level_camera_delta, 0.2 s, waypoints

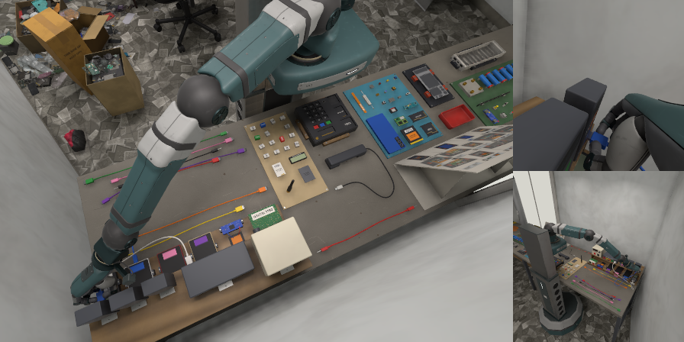R -384 780 -51, 2 90 -44, -91 -17 -37, 5, tips 17 33 107, 18 59 108, 6 46 62. Base. Camera 1690, 3 93 38, 100 -3 0

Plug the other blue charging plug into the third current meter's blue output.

R500500498500500501496t504521487i505479485m500500500 B500500500
